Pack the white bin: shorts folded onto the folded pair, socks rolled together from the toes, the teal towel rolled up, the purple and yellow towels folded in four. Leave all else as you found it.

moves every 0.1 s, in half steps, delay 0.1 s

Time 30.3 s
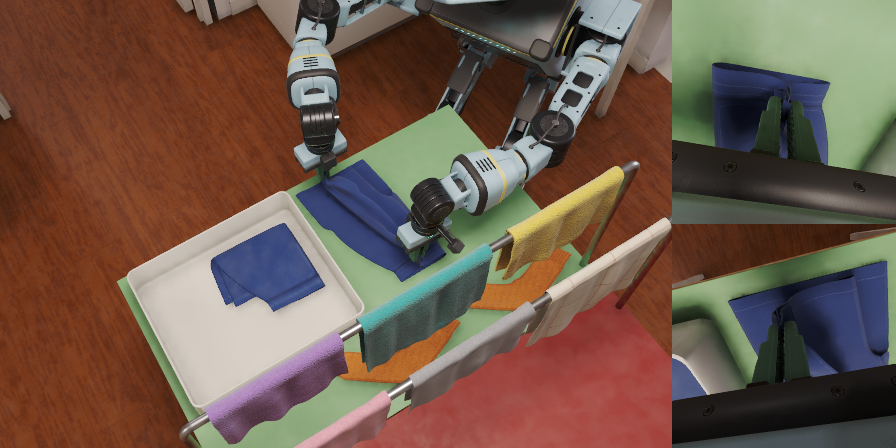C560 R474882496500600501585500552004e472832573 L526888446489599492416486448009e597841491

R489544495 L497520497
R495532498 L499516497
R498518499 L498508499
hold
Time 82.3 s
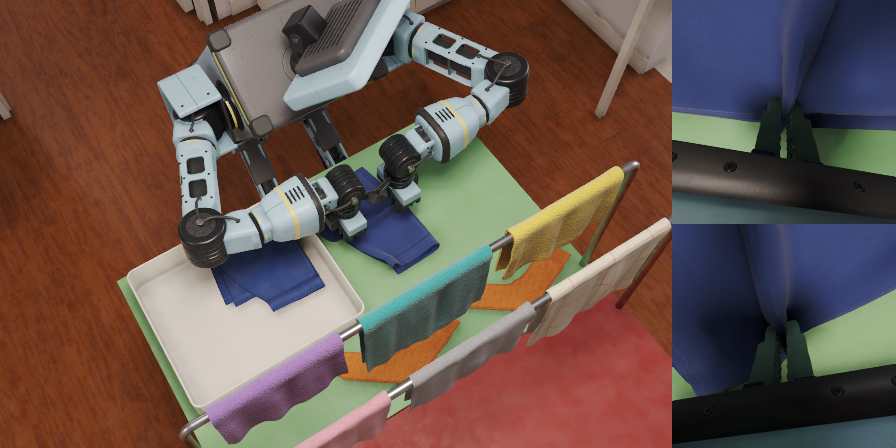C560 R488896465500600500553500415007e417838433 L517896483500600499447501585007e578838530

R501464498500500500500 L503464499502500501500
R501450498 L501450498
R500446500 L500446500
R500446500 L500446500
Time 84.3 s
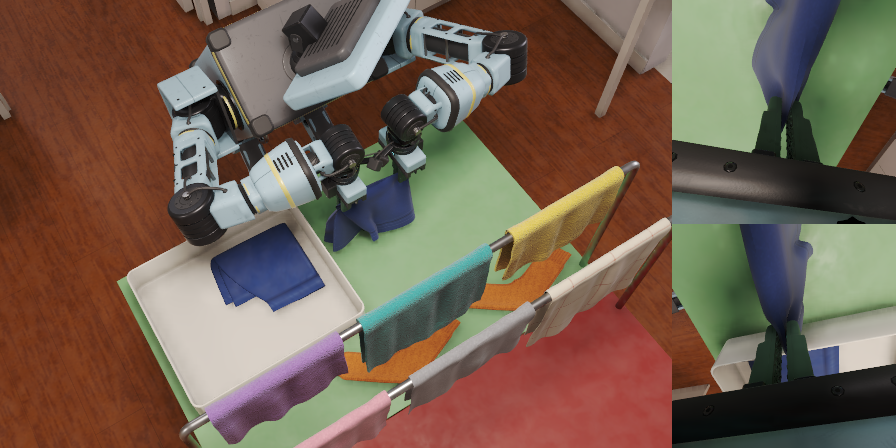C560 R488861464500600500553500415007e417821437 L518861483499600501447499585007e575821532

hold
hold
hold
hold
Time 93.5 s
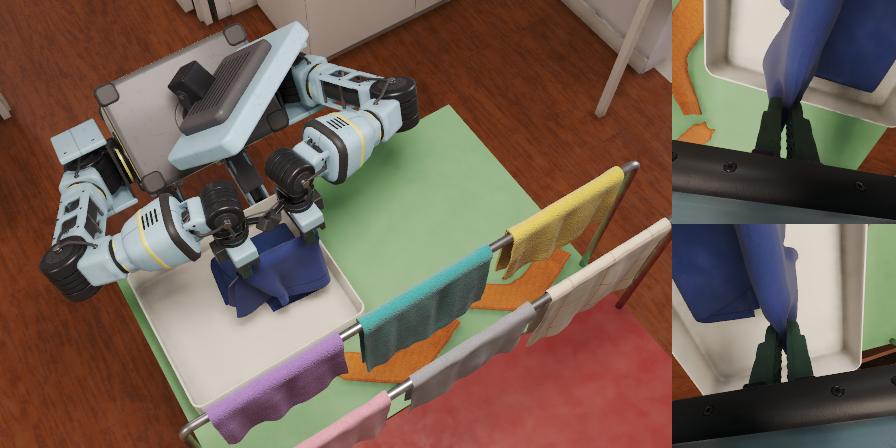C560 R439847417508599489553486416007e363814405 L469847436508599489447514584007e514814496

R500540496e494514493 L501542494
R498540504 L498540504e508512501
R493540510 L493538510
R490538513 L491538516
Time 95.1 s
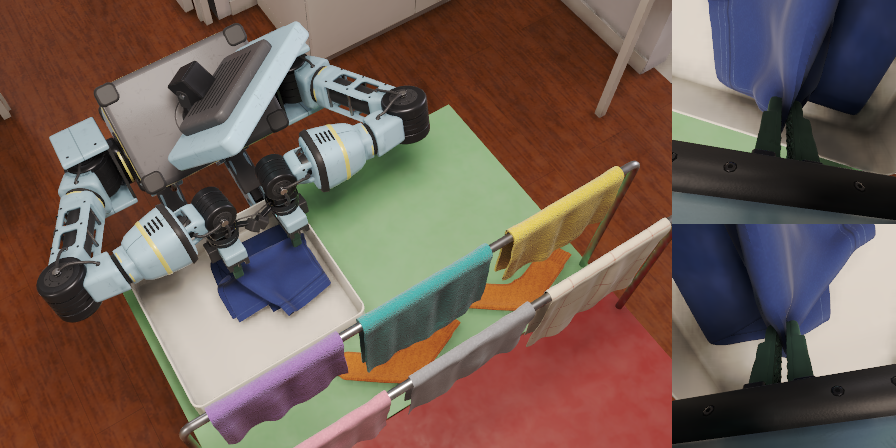C560 R429876433510598485552482417007e358826400 L458876451510598485448518583007e520824497

R481526527496500498500 L483526528495500498500
R483526528496498498500 L482526529496500498500
R483524528496500498500 L481524529497500497500
R481524529495500498500 L481524527497500497500
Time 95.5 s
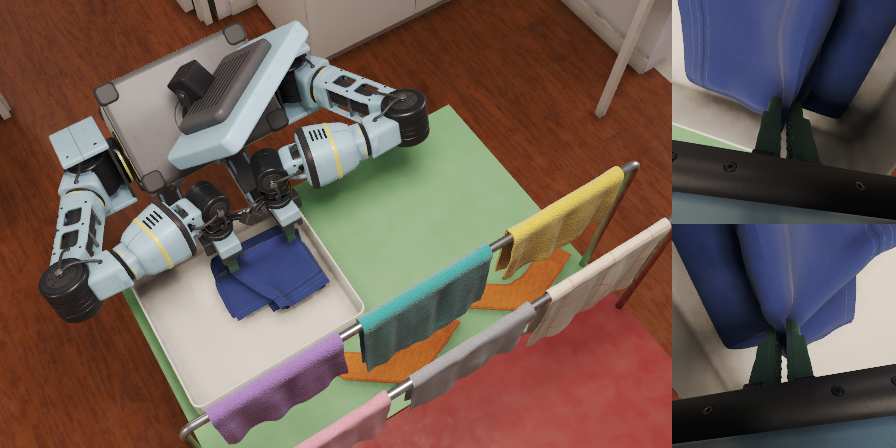C560 R425882439511598482552479417007e358827400 L454882458511598482448521583007e520826496

R481524527495500498500 L482524529496502498500
R483522528496500498500 L482522529496500498500
R486518522496500498500 L485518524496500498500
R489514515 L491514516
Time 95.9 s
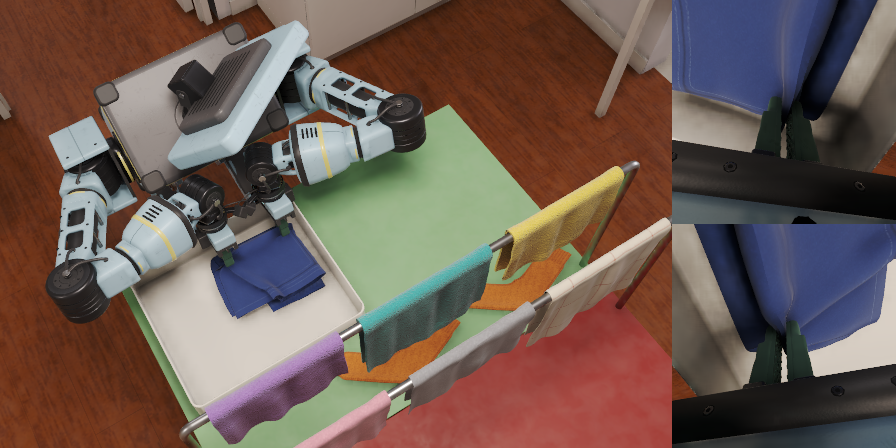C560 R421887445513597479552475418007e361828400 L451887464513597479448525582007e518827494

R494508508 L496508509
hold
hold
hold
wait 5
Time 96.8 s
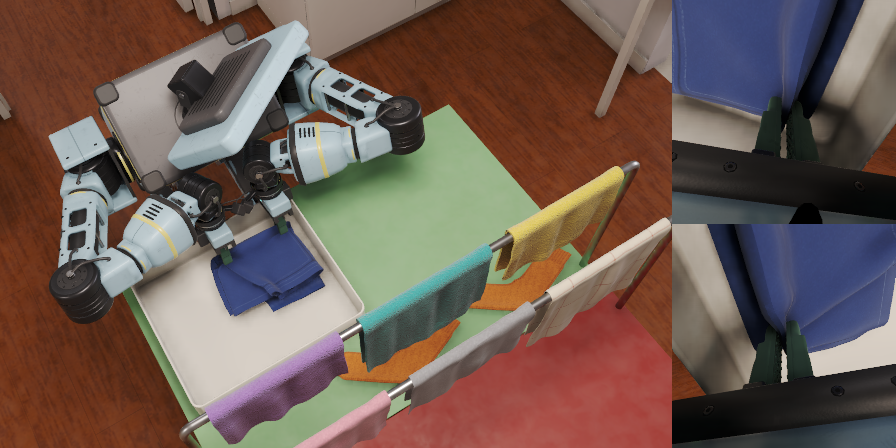C560 R420888447513597478551475418007e362828400 L450888465513597478449526582007e517827493

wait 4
R500498500500500500511 L500500500501500498511
R500498500500500500523 L500498500501500498523
R500496500
L500496500
hold
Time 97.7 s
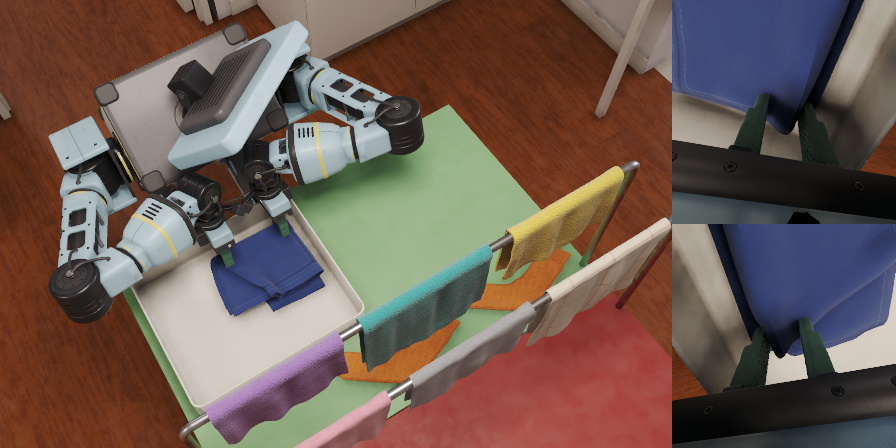C560 R420888447513597478551475418030e362828400 L450888465514597478449526582030e517827492

hold
hold
R496486505e498482505 L496488505
R493468510502500501505 L493470510501500503505e497480507
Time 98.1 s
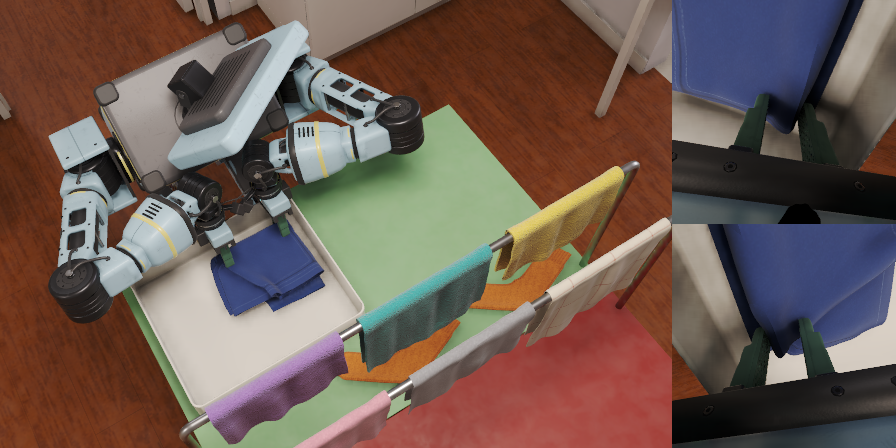C560 R420887447513597478551475418030e362828400 L450887465514597479449526582030e517827492

R492450512505500502500 L492450512503500503500e502466516
R495444511505500502505 L494440508505498504500
R498464505504500502500 L498448504505492504500
L502462501502486505500
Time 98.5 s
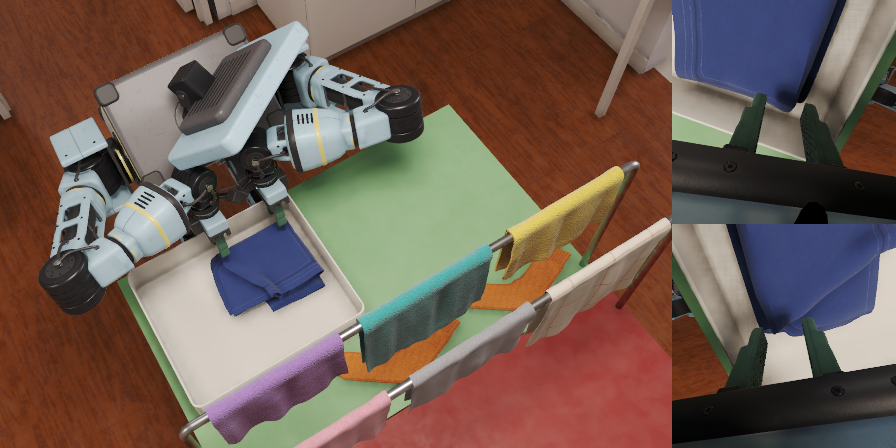C560 R419877449512597481552477418036e360821402 L448876468511597481447522582035e517821495

L502480501501490503500
R500500500
hold
hold
R508500486504500502500 L511500485504502502500
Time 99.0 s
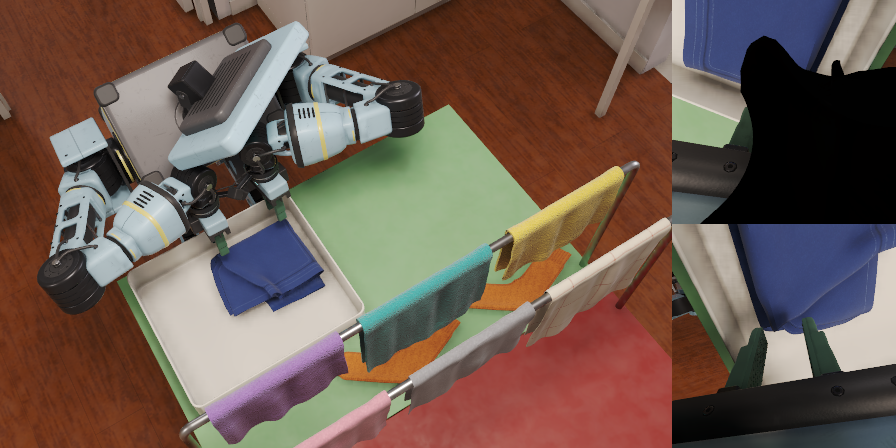C560 R418876449512598481552478417036e360821402 L448872468511598482442521579035e517818497

R518498469509500504500 L522500470507506503500
R527494451512502508500 L536498455509508504500
R529488441512506508500 L543496447507504503500
R523488449508516501500 L538494455503490503500
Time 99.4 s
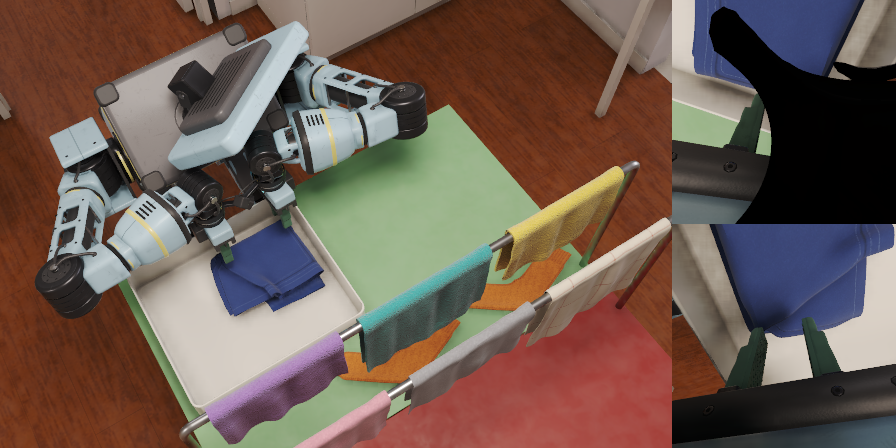C560 R422876443509599487552484416036e358824401 L453872462508599486445516582035e520822498

R514488458502528496500 L528494467498474504500e503496508
R508488462500534496500 L526492472498466504500
R507486459501534494500 L526490472497466503500
R508486458501534494500 L529492469497466503500
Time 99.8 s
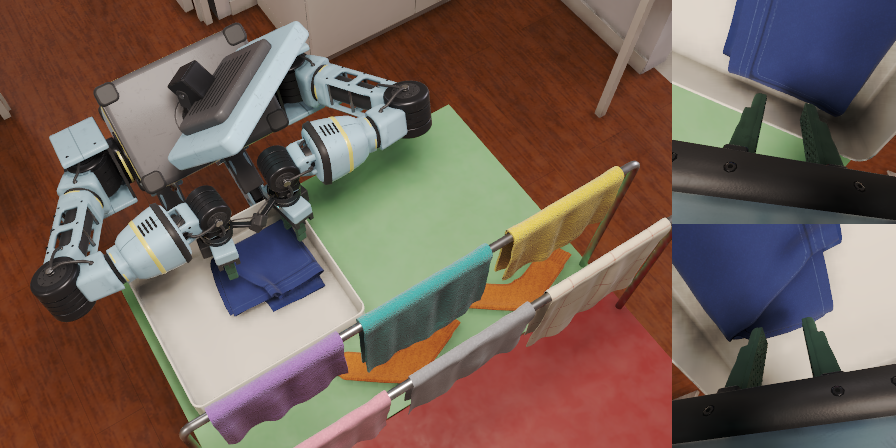C560 R426873432507599490536488407036e355825400 L460870453507599489432513572035e521823500

R506484457500534496500e486490502 L531490470497466503500
R508486458500534496500e489486504 L532490473498466505500
R511486461500534496500e495492502 L529492474498466505500
R510490467500532496500 L526494477497466503500
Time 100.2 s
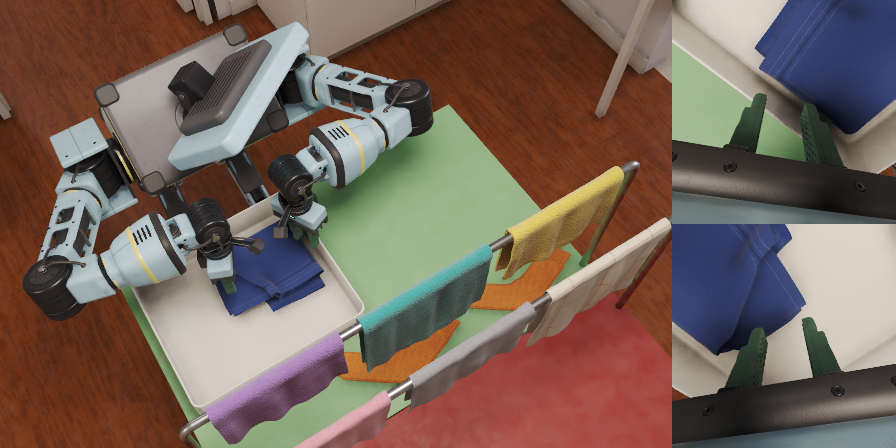C560 R427870423508599489510488401036e352824400 L467868447507599488415512552035e522823501

R508492473501532494500 L524496480497466503500
R507492475501534494500 L523494484497468503500
R509492475502534495500 L524494485497468503500e503494508
R511492476502534495500 L526494485494466504500e504494511
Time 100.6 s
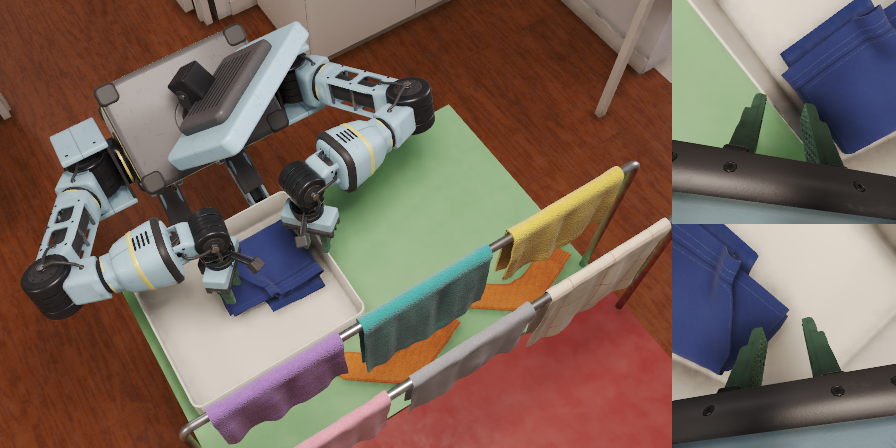C560 R429868416508599488484489402036e351823400 L472867442507599488405510528035e523823502

R509494475500534496500 L526494485494466504500e506496511
R510494474500532496500 L529496484497466503500e505498509
R510492474501532494500 L529496484497466503500e504500506
R511494474501534494500 L528496486496468505500e504500506
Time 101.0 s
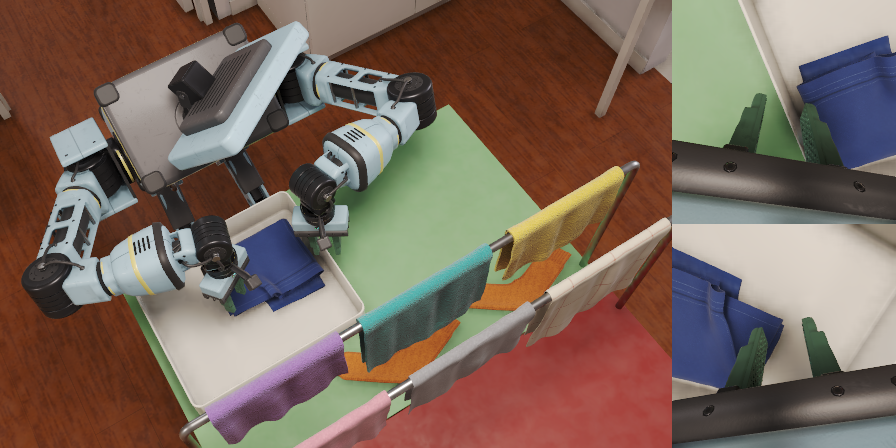C560 R432866410509599487459492409036e352822401 L478866439508599487400508502035e524822504

R511492474501534494500 L530494487496468505500e504500506
R511494474501534494500 L533496486497466503500e503496508
R511494474500532496500 L530496487497468503500e502498505
R509494480502526496500 L525494489497474503500e503502503
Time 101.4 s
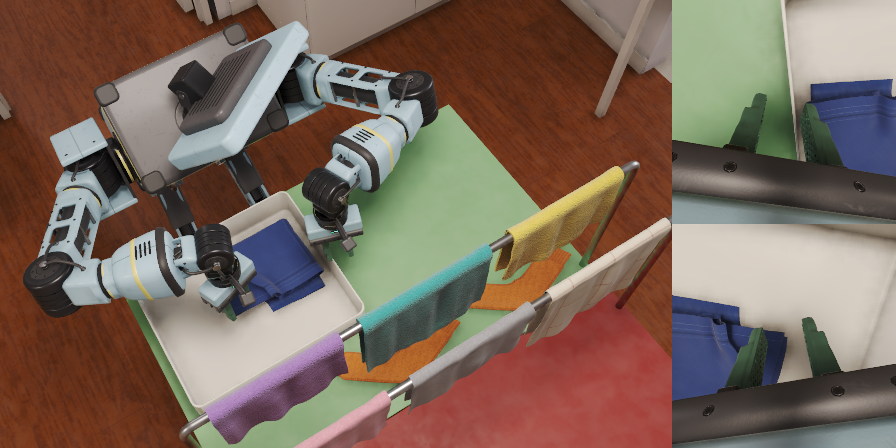C560 R434865404510599486436495423036e353822401 L485865436508599486403505476035e524822505

R507496485502518496500 L519496493497480501500e503502503
R503500493501510498500 Le501498503
R501500498 L503500499500498500500
hold
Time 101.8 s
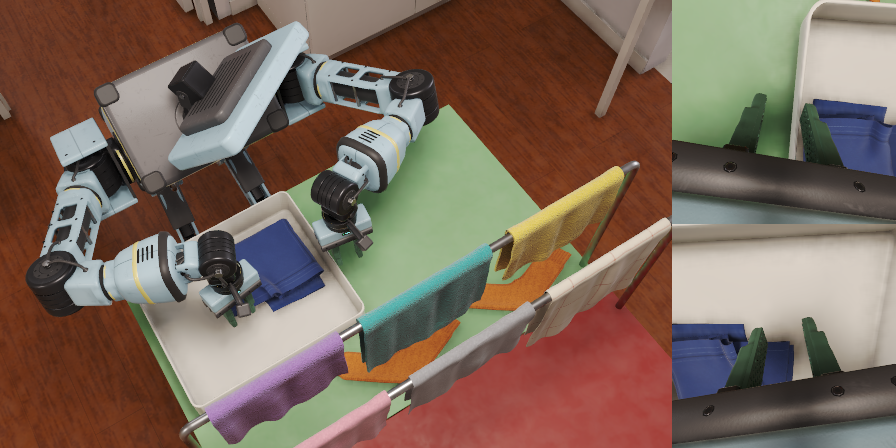C560 R436864401509599486425497433036e354821401 L489864434509599486408503462035e525822506

hold
hold
B501504500
B503510500
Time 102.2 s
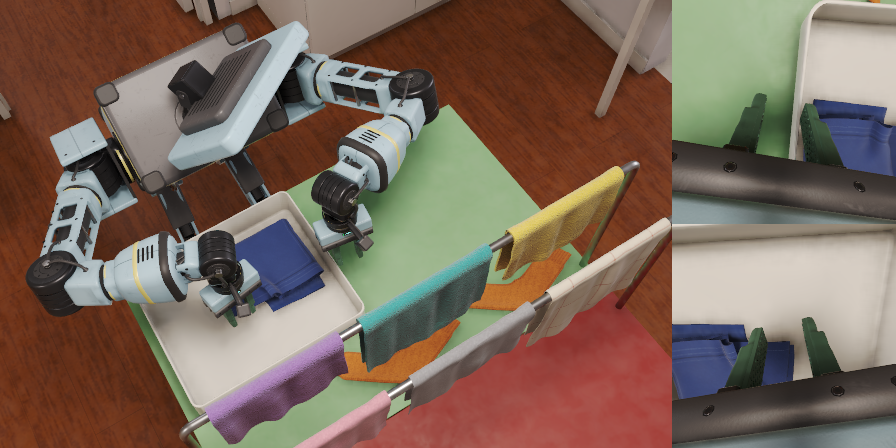C560 R436864401509599486425497434036e354821401 L489864434509599486408503462035e525822506

B505517501
B507522501
B508527501
B509531502
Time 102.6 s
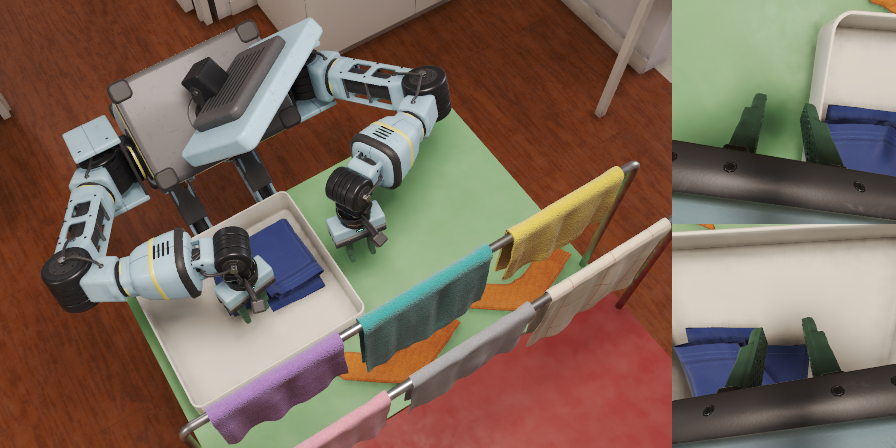C560 R444864403510599486426497433036e361821403 L497864437509599486408503462035e532822508

B510533502
B511533502
B510532501
B509529501
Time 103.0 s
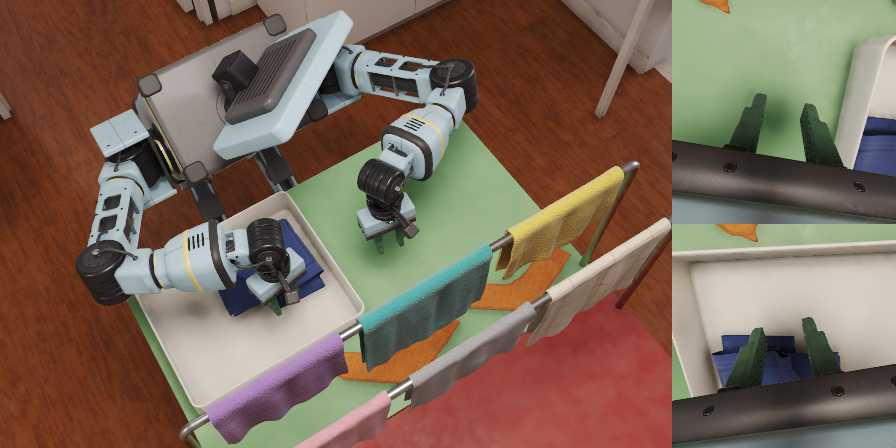C560 R460864407509599486426497433036e376821406 L513864441509599486408503461035e546822512

B508526501
B506521501
L498500499 B504515501
B502508501
